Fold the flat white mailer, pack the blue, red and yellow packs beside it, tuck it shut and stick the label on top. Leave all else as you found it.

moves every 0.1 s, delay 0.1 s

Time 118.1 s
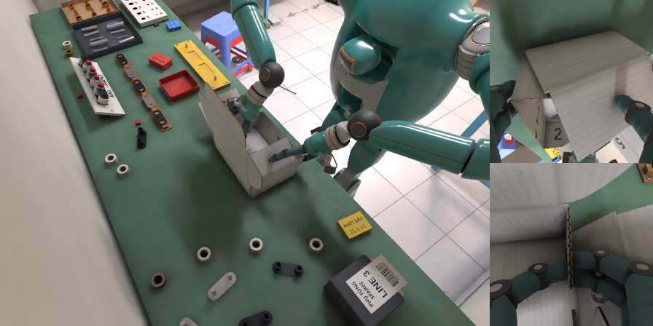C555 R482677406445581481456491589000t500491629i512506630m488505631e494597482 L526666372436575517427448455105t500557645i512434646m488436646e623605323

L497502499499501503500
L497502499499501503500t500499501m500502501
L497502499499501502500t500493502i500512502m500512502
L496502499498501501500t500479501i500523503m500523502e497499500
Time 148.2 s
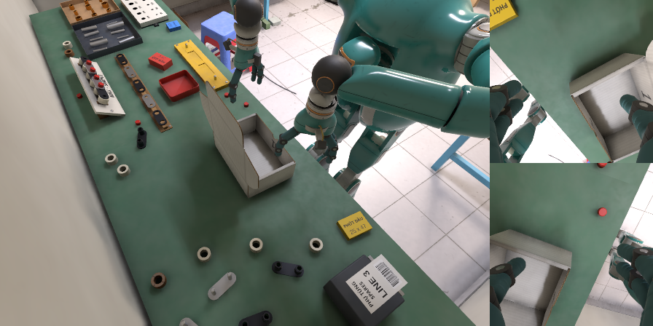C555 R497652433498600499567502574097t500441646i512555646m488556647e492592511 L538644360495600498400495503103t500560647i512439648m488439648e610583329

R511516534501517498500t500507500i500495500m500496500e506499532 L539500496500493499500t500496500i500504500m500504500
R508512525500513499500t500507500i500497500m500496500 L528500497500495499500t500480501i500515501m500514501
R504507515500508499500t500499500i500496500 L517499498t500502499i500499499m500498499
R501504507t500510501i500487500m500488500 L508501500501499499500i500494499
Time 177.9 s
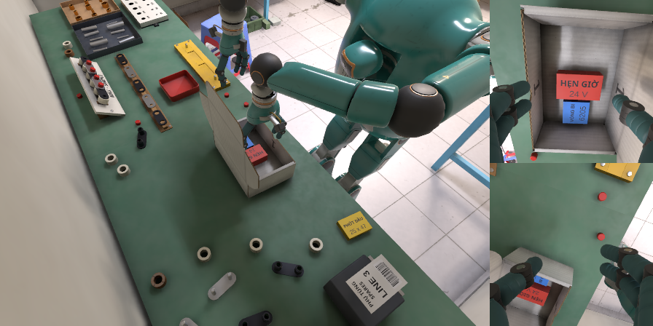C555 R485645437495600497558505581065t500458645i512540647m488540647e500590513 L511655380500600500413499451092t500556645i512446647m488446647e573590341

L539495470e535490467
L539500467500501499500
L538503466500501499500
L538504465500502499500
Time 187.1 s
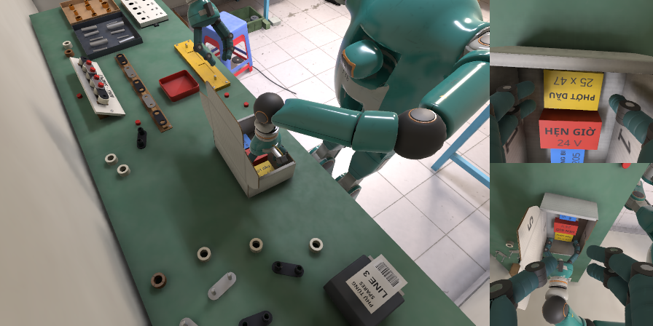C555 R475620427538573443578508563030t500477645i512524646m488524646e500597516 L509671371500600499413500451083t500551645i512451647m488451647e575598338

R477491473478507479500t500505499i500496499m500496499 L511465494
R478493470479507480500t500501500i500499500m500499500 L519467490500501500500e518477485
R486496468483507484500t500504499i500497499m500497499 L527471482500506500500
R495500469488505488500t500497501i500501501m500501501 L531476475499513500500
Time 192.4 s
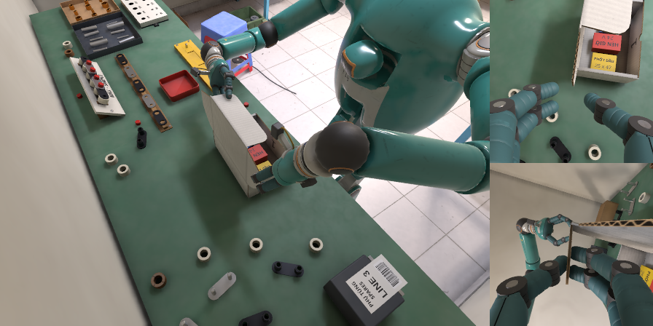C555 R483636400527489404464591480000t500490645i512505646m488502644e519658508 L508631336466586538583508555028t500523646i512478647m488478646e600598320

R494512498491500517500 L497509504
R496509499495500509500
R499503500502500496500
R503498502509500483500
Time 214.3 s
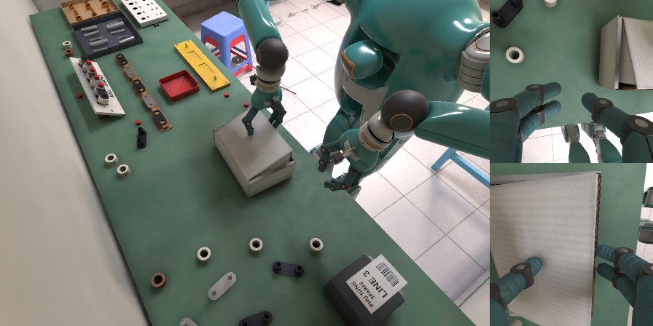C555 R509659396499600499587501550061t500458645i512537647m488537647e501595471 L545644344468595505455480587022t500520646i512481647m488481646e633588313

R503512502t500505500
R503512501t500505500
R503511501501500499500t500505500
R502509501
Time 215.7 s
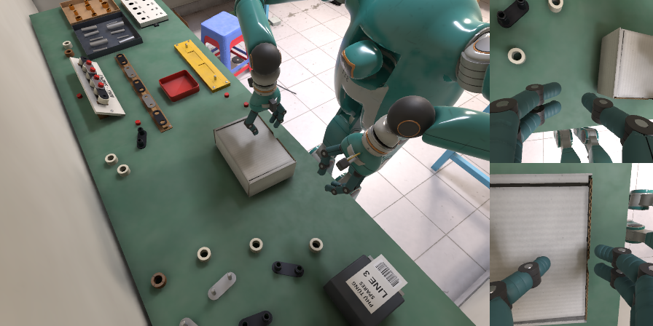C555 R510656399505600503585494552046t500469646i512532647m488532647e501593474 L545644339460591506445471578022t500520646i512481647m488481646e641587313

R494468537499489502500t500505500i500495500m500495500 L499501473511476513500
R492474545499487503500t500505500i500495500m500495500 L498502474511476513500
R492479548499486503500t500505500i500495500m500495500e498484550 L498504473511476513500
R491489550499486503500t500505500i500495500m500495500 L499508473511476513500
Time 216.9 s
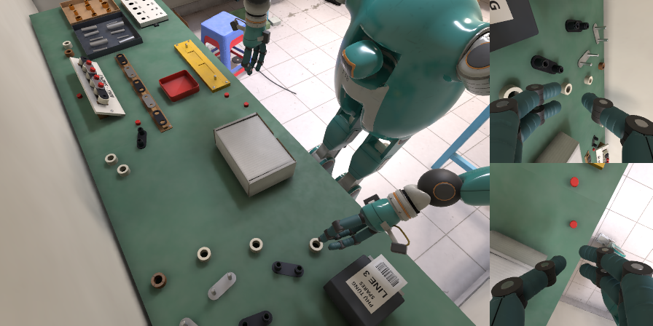C555 R501645446496600497552505585011t500487645i512515647m488515647e503586523 L542653306423560478442420485022t500520646i512481647m488481646e656593315

R500501500t500505500i500495500m500495500 L500501498500498501500
Rt500505500i500494500m500494500
Rt500504500i500494500m500494500
Ri500494500m500494500 B500500501
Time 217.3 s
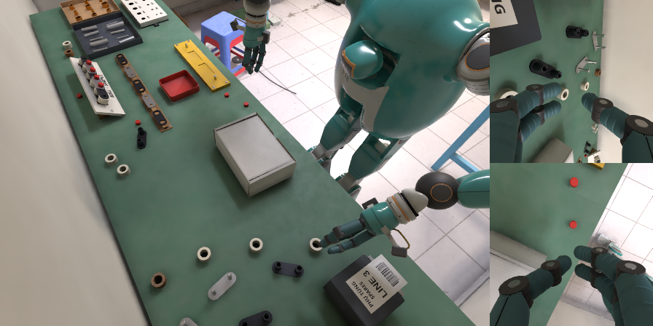C555 R501645446496600497553505585000t500493646i512509647m488509647e503586523 L541654305423559476444419483022t500520646i512481647m488481646e656593315

Rt500503499i500498499m500498499 B497498510
Rt500508496i500494497m500494497 B491495526
Rt500512495i500491496m500491496 B484492544
R502499502500500501500t500512494i500490496m500490496 B480490556
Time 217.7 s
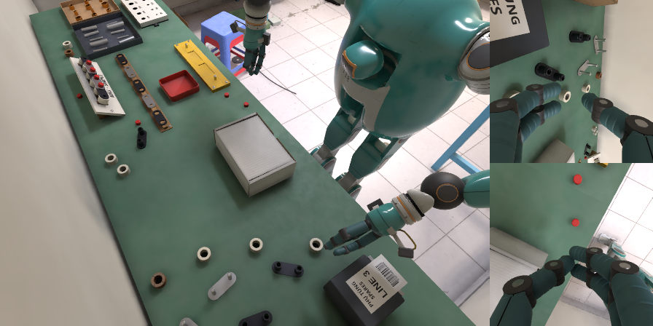C555 R503645442496600497548504588000t500497644i512505646m488505646e500586518 L550654304424559472445419480022t500520646i512481647m488481646e668593322

Rt500505498i500496499m500496499 B479488562
R500500500t500499500i500499500m500499500 B480488560
B482490552
Ri500499500 B487493538
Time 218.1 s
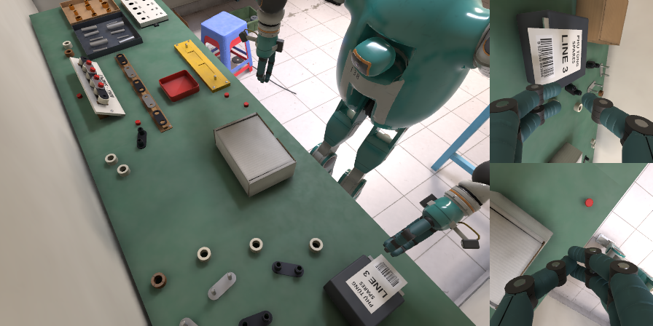C555 R511645432496600497532505595000t500496645i512505646m488505646e495586505 L583654304430559459450419470022t500520646i512481647m488481646e695593342

Rt500502499i500499499 B493497520
hold
hold
hold
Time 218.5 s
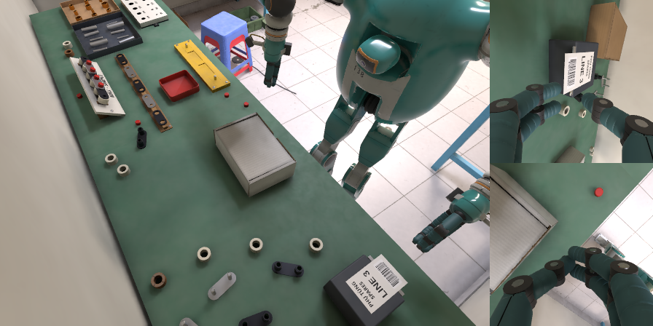C555 R514645428496600496526505596000t500496645i512505646m488505646e494586503 L592654305433559455451419468022t500520646i512481647m488481646e699593346

hold
hold
hold
hold
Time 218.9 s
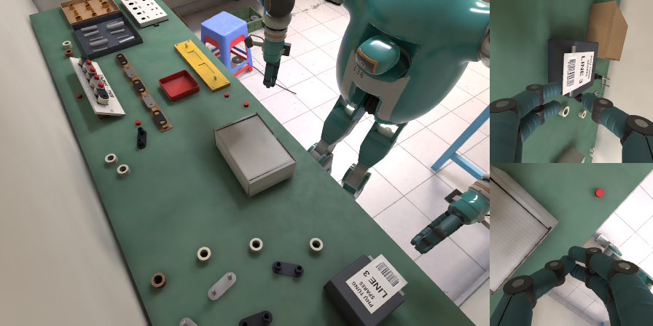C555 R514645429496600496527505596000t500496645i512505646m488505646e494586503 L592654305433559455451419468022t500520646i512481647m488481646e699593346

hold
hold
L498504499
L496509497
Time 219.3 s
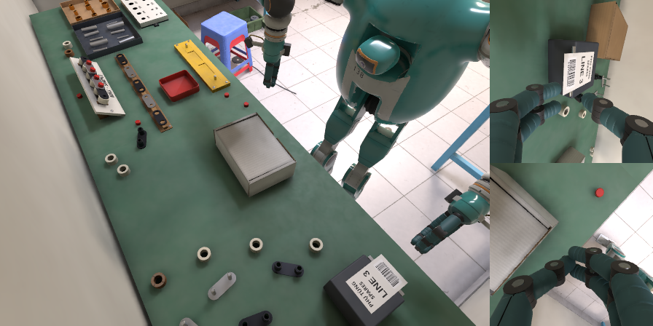C555 R514645428496600496527505596000t500496645i512505646m488505646e494586503 L592654305433559455451419468022t500520646i512481647m488481646e699594346

L493516494
L490521491
L487523490
L485521489
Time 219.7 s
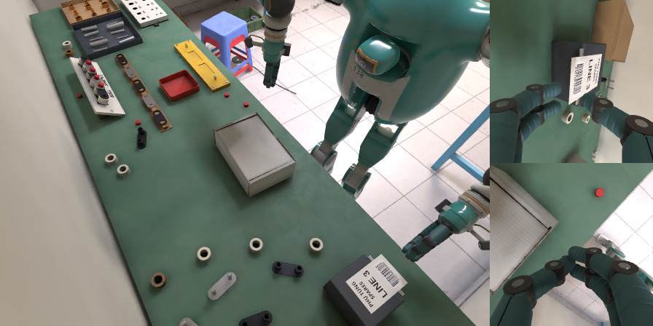C555 R514645428496600496527505596000t500496645i512505646m488505646e494586503 L588663301433559455451419468022t500520646i512481647m488481646e695601343

L484515488
L483509488
L485504490
L488502492
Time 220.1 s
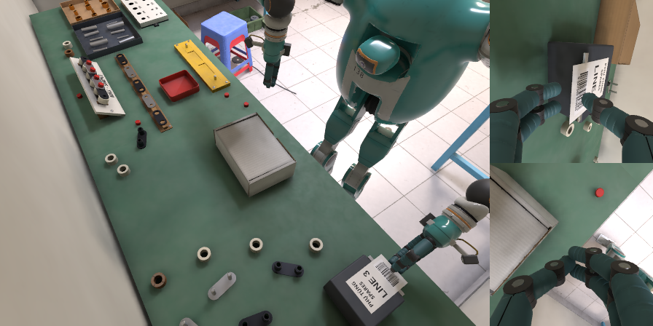C555 R514645428496600496527505596000t500496645i512505646m488505646e494586503 L581667296433559455451419468022t500520646i512481647m488481646e688608340

L492500495
L495500497
hold
L499500499500501500500
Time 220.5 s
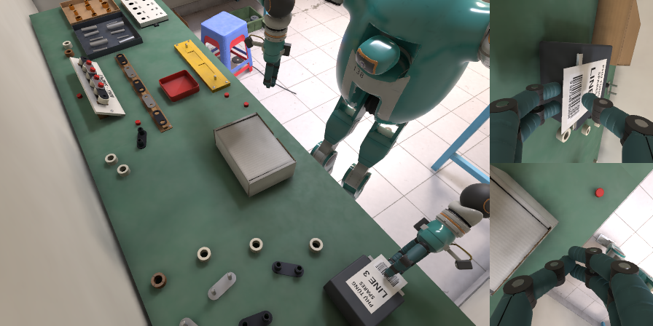C555 R514645428496600496527505596000t500496645i512505646m488505646e494586503 L578667295433559455451419468022t500520646i512481647m488481646e685609339

hold
hold
Lt500495500i500505500m500503501
Lt500494500m500504501
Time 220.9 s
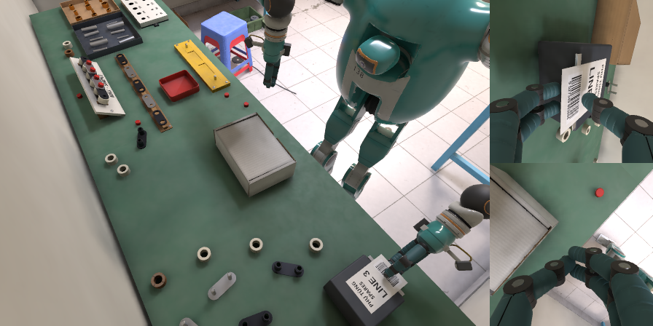C555 R514645428496600496527505596000t500496645i512505646m488505646e494586503 L578667295432559456451419468021t500519646i512481647m488481647e685609339

Lt500494500i500505500m500505500
Lt500494500i500506500m500506500
Lt500494500i500506500m500506500
Lt500494500i500506500m500506500
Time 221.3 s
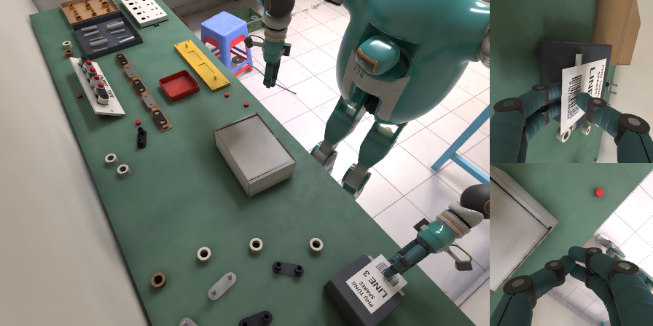C555 R514645428496600496527505596000t500496645i512505646m488505646e494586503 L578667295432559456451419468007t500512646i512488647m488488647e685609339

Lt500494500i500506500m500506500
Lt500499499i500506499m500506499
Lt500496498i500503499m500503499
L500500500t500492496i500504497m500505497
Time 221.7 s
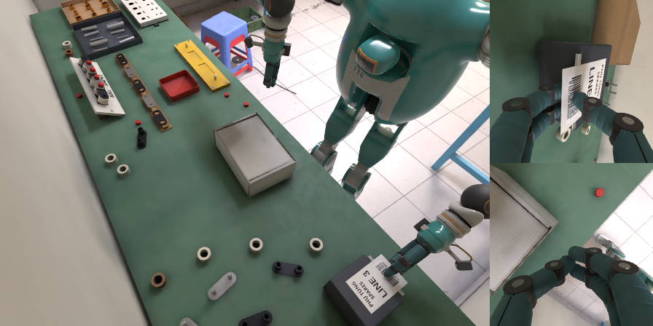C555 R514645428496600496527505596000t500496645i512505646m488505646e494586503 L578667295432559456451419468001t500510646i512493647m488493647e686609339

Lt500490496
L501496501t500489496i500505498m500505498
L502493502t500489495i500506498m500505498
L503490502t500489495i500507497m500506497e503489501
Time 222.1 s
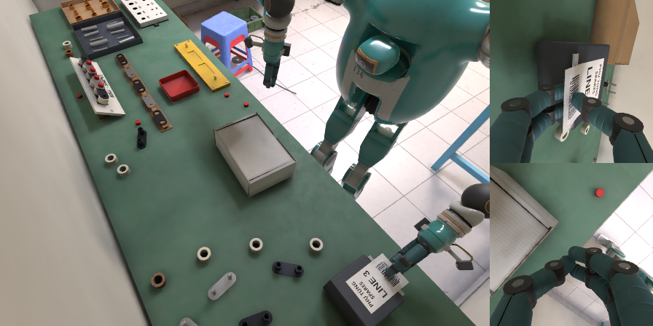C555 R514645428496600496527505596000t500496645i512505646m488505646e494586503 L578666295432559456451419468000t500507645i512493646m488493647e686608339

L504484503i500508496m500508496e504485501
L501467501t500489495i500509496e504478502
L498455499m500508497
L495448499500501500500t500488494
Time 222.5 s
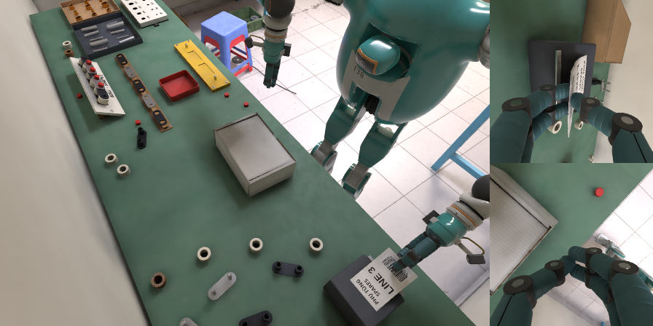C555 R514644428496600496527505596000t500496645i512505646m488505646e495586503 L578652295432558456451419468000t500506645i512494646m488494646e688599340

L493457505500503499500
L485466514500509500500
L478478524500515500500
L471491532500520500500
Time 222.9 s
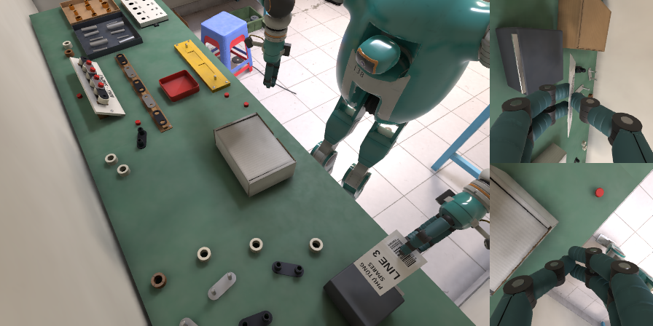C555 R514645428496600496527505596000t500496645i512505646m488505646e494586503 L572638301427559465447419474000t500506645i512494646m488493646e686593340

L468498536500523501500
L466500538500524501500
L466500538499524500500
L465500539499524500500
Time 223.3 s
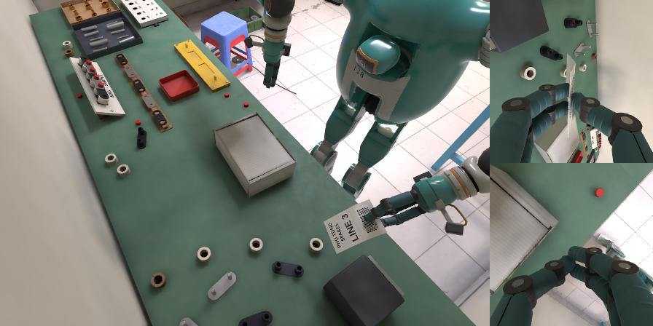C555 R514645428496600496527505596000t500496645i512505646m488505646e494586503 L558637318420559492441419495000t500506645i512494646m488493646e677596337

L465500538500524500500
L465500538500524500500m500509496e463516493
L465500538500524500500
L465500538500524500500
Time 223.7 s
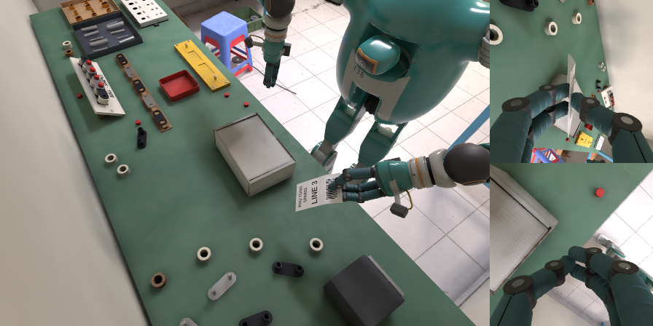C555 R514645428496600496527504596000t500496645i512505646m488505646e494586503 L542638336422559522443419515000t500506645i512494646m488493646e661604334

L465499539500523501500
L464501539500523500500
L464501539499524500500
L464500539499524500500
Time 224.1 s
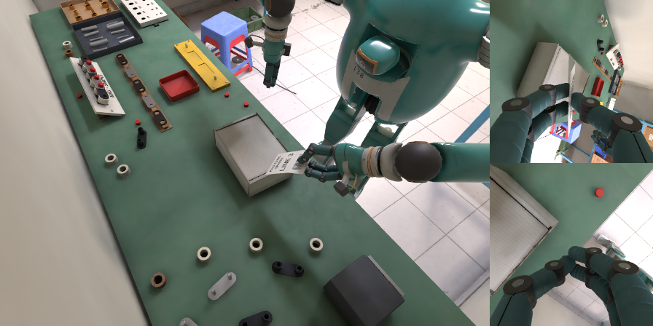C555 R514645428496600496527505596000t500496645i512505646m488505646e494586503 L527637354435559548453419535000t500506645i512494646m488493646e638610336

L464501538500523500500
L466501537500522500500
L468501535499520500500
L477501526499515500500
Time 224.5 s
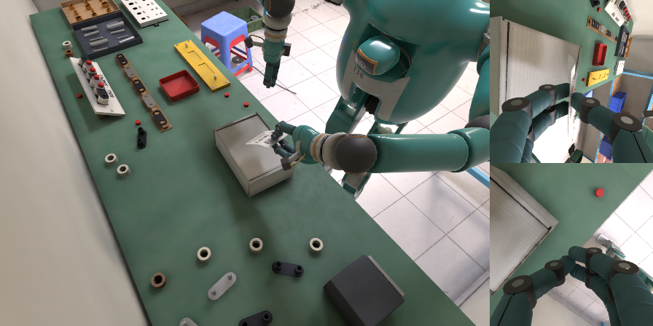C555 R514645428496600496527505596000t500496645i512505646m488505646e494586503 L512637370455559567467419549000t500506645i512494646m488493646e611611349

L485501516500510500500
L493500506
hold
hold
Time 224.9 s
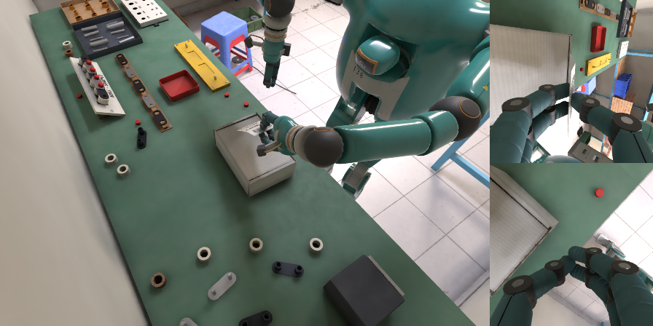C555 R514645428496600496527505596000t500496645i512505646m488505646e494586503 L508637375461558571472419551000t500506645i512494646m488493646e602609355

hold
R495501498498496500500 L497503505
R488502495495491499500 L494506510
R479503491491483498500 L492511516
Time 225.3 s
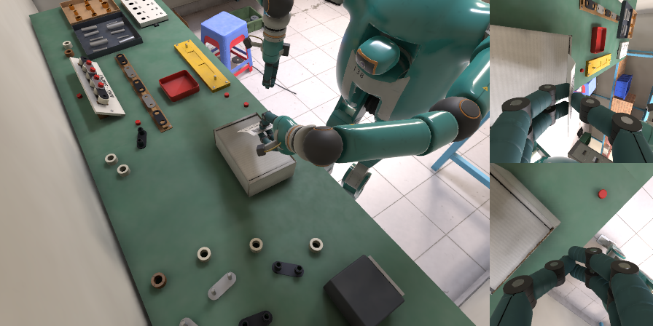C555 R512645427497600493520508598000t500496645i512505646m488505646e494587505 L507638377461559571472419551000t500506645i512494646m488493646e602610356

R470505487488476498500 L490515519
R466506485486473498500 L491520517
R465506485485472498500 L494523511
R465505484485472498500 L497523505
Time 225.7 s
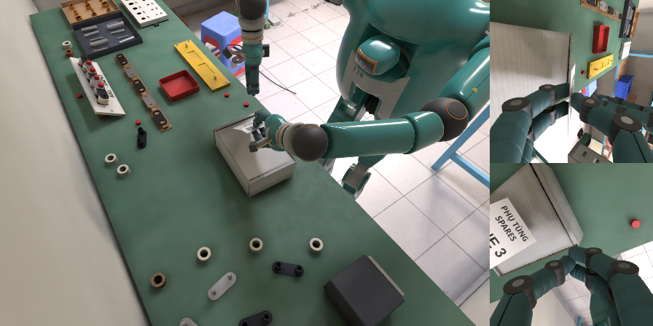C555 R498648420508596473483528595000t500496645i512505646m488505646e494592512 L504646383461559571472419551000t500506645i512494646m488493646e599614359

R468505485486474498500 L500521500
R476504489489480499500 L503519494
R485503492493487500500 L505517491
R496503491497493500500 L505515491
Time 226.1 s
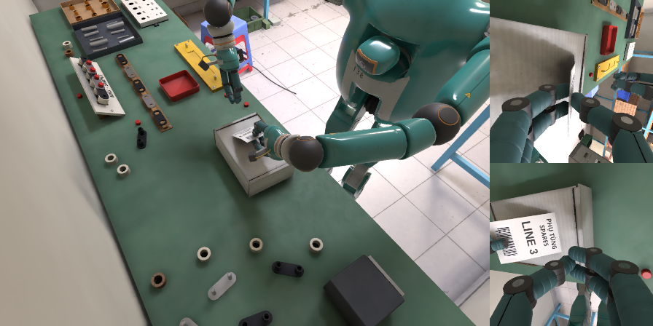C555 R488649415520590462458543580000t500496645i512505646m488505646e493598511 L504655382461559571472419551000t500506645i512494646m488493646e600618360

R504505488499498500500 L505514491
R511508479 L504510494
R516511471 L502506496t500489495i500509496m500510496
R518513468 L501503498
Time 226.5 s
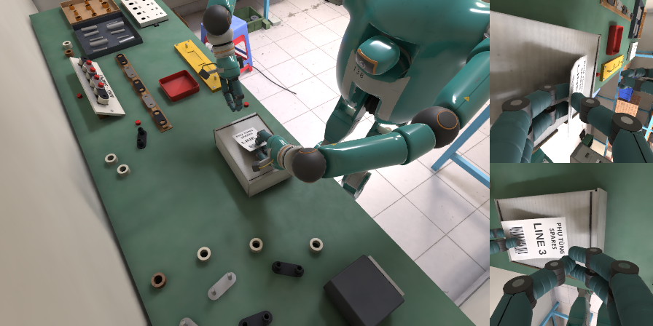C555 R492653406521590462457544579000t500496645i512505646m488505646e493601503 L506659379461558571472419551000t500506645i512494646m488494646e600620360

R516515470e500506473
R512517478
R507517487
R504518494
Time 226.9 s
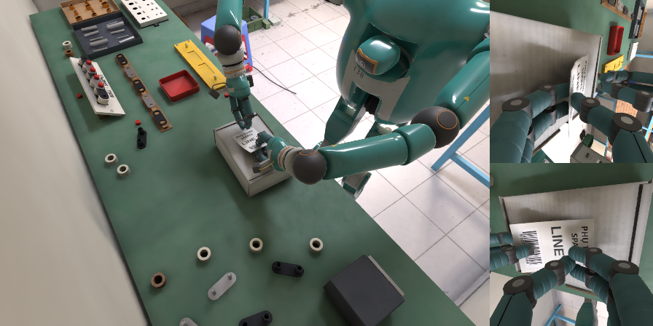C555 R497660396521590462456543579000t500496645i512505646m488505646e493604494 L506659379461558571472419551000t500506645i512494646m488494646e600620360

R502516496
R501511497
R501507498
hold
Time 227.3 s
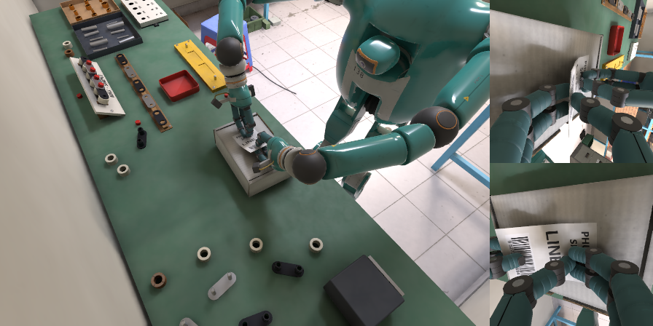C555 R498665395521590462457544579000t500496645i512505646m488505646e493607492 L506660379461558571472419551000t500506645i512494646m488494646e600620360

hold
hold
R500501500
R500503500
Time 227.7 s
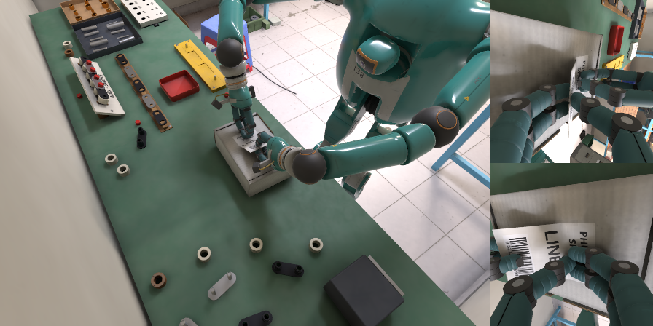C555 R498665395521590462457544579000t500496645i512505646m488504646e493607492 L506659379461558571472419551000t500506645i512494646m488494646e600620360

R500506500
R500508500i500499500
R500510500
R500511499t500503499
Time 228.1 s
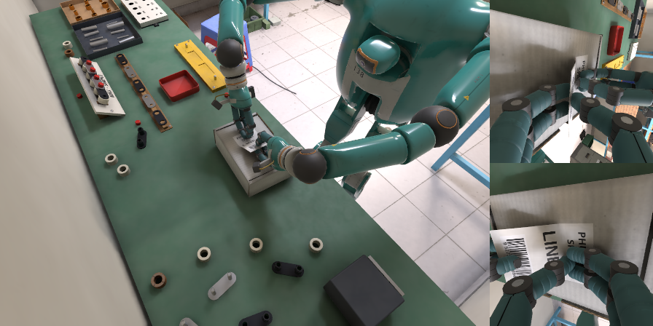C555 R498666395521590461457544579000t500495645i512502645m488502645e493607493 L506659379461559571472419551000t500506645i512494646m488494646e600620360

R501511499
hold
hold
Rt500503499
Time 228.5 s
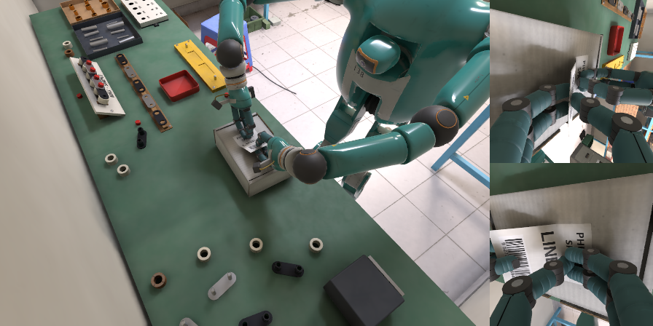C555 R498666395520590461457544579000t500494645i512501644m488501644e493607493 L506660379461558571472419551000t500506645i512494646m488494646e600620360

Rm500503502
Ri500503502 Lt500492496i500507497m500507496
R501511498 Lt500497499i500502499m500503499
Rm500503501 Lt500501500i500499500m500499500
Lt500502500i500498500m500498500
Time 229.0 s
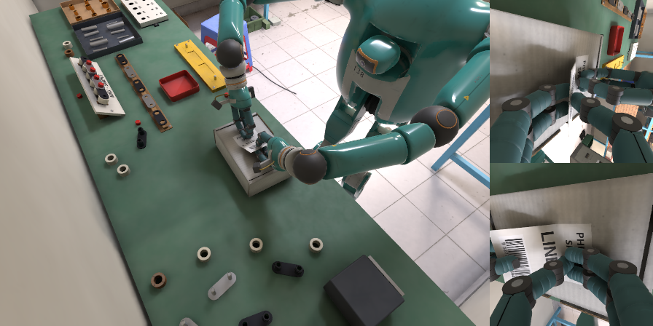C555 R498666395520590461457544579000t500494645i512501644m488501644e493607493 L506660379460558571472419551000t500507645i512493646m488493646e600620360

L499500500t500503500i500497500m500496500
Lt500504500i500496500m500495500
R501511499t500505497i500502501m500501501 Lt500508500i500492500m500491500
Rt500511494i500497499m500497499 Lm500491500
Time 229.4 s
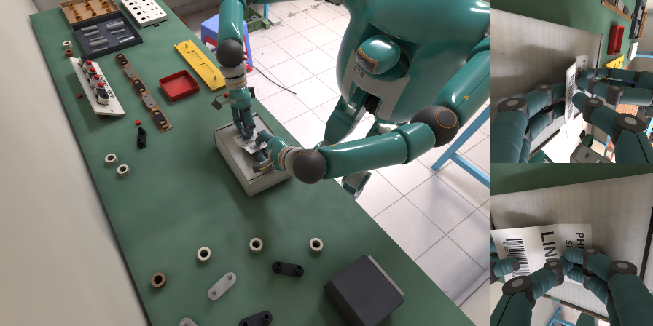C555 R498666395520590461457544579000t500494645i512501644m488501644e493608493 L506660379461558571472419551006t500512645i512488646m488489646e600620360

Rt500516491i500494497m500493497 Lt500505500m500491500
R501511498t500515492i500494498
R501512499t500515493 Li500499500m500496501
Ri500494498 Lm500501501
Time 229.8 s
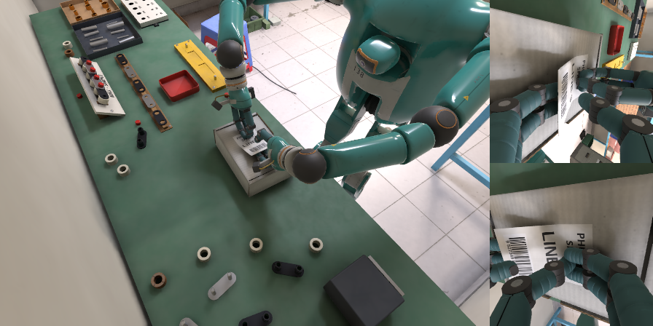C555 R498666395520590461457544578000t500496644i512500643m488500643e493608493 L506659379461558571472419551018t500517645i512483646m488480646e600620360

Lm500503500
L500500497500498500500m500504500
R501513499 L501500495500496500500
L503500492500492499500
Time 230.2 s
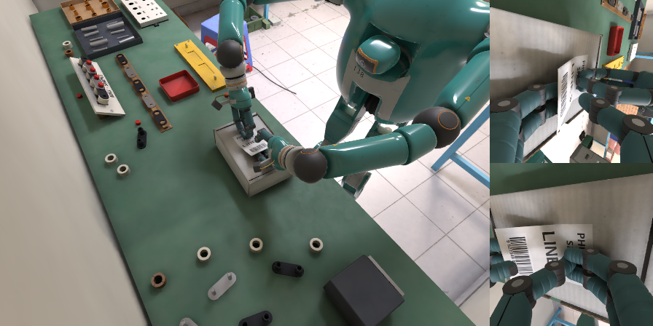C555 R498666395521589460457545578000t500496644i512500643m488501643e493608493 L506660379459558570471419551017t500517645i512483647m488482647e602621359

L505499488500488499500
L507499485499487500500i500501500m500502499
L508498485499489500500
L508498486498497499500
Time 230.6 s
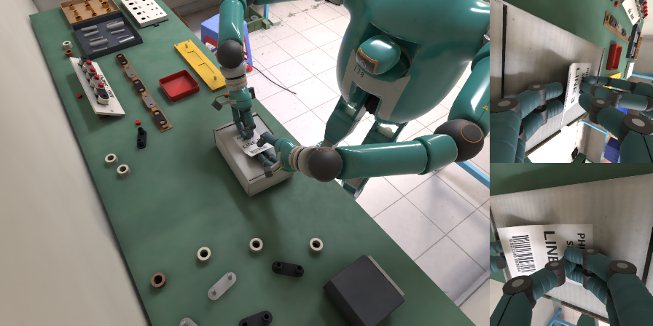C555 R498666395520589460457545578000t500496644i512500643m488500643e493608493 L509659374448560561462420546016t500517645i512483646m488484647e613622350

L507497483497505498500
L506497481496511496500
L506499483496514496500
L504503487496512497500
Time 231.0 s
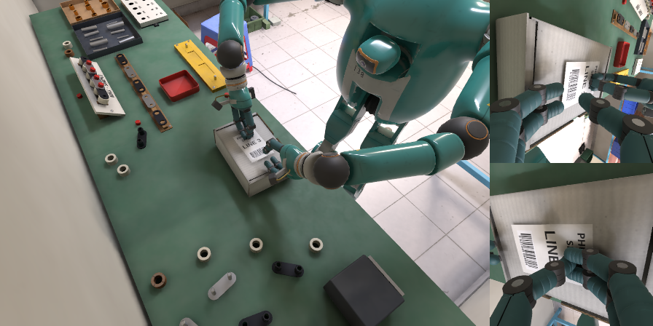C555 R498666395520589460457545578000t500496644i512500643m488500643e493608493 L513658367459565564465424555016t500517645i512484646m488484647e608618353

L503507492497507498500
L501511496499503499500
L500512498
L499510499
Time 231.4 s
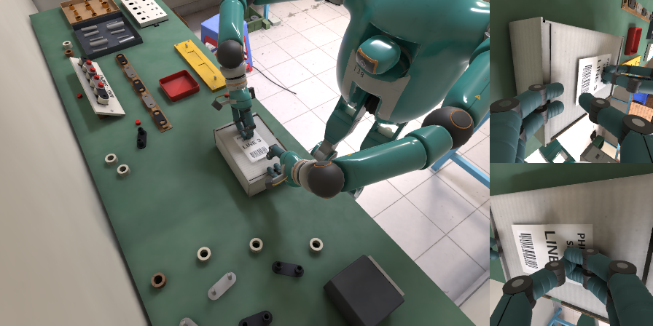C555 R498666395520589460457545578000t500496644i512500643m488500643e493608493 L514661365464567565468425558014t500517645i512485646m488486646e603618356

L499508499m500498501
hold
Li500495502m500494502
R500514500 Li500494503m500493502
Li500493503m500492502
R499513501 Li500492503m500491502
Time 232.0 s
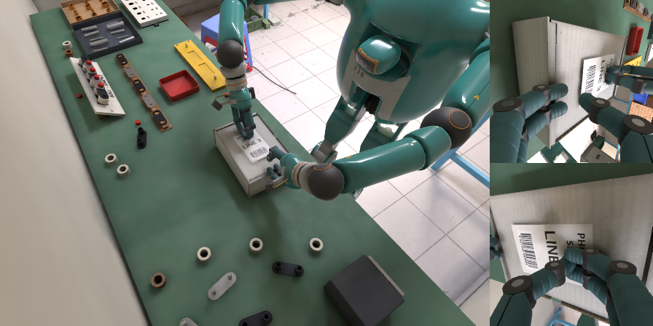C555 R498666395520589460457545578000t500496644i512500643m488500643e493608493 L514662365464567565468426559011t500517645i512488645m488489645e603618356

R495510501 Li500491503m500490503
R490507502 Lm500490503
R486505503 Li500490503m500489503
R485504502 Li500489503m500488503
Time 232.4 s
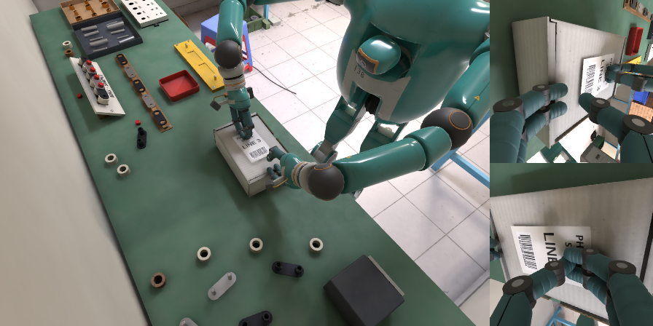C555 R495666395521590461457545578000t500496644i512500644m488501644e493608493 L514662365464567565468425559012t500517645i512488645m488488645e603618356

R493504494 Li500488504m500487504
R503505485
R509506480i500493497 Li500489504m500487504
R510506480 Li500489503
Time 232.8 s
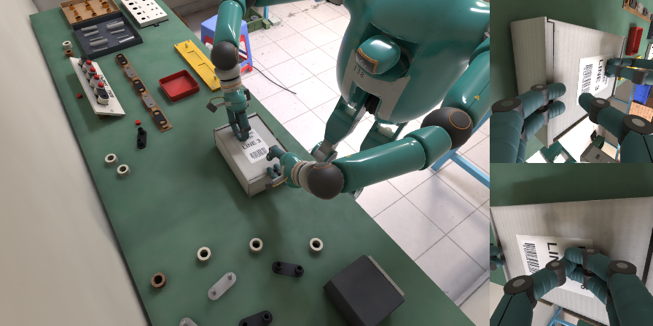C555 R496666391521590461457544579000t500497644i512501644m488501644e493608488 L514661365464567565468426559014t500517645i512485646m488486646e603618356

R510506480 Li500489503
R510507479 Li500489503m500488503
R510507479 Lm500487503
R511507480 Li500488503
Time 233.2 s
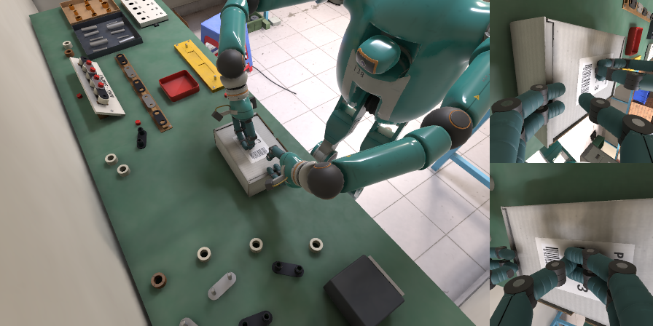C555 R500666383520590461457544579000t500497644i512501644m488501644e495609480 L514661365464567565468426559014t500517645i512485646m488485646e603618356

R511506480
R512506481
R514506491 Li500488503m500487503
R517507502
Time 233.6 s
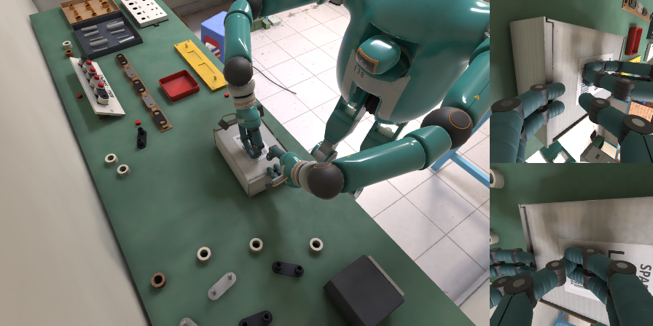C555 R505666376520590461457544579000t500497644i512501644m488501644e497609474 L514661365464567565468425558015t500517645i512485646m488485646e603618356

R519506509 Lm500486503
R517506512 Li500487503
R506506514
R495506517
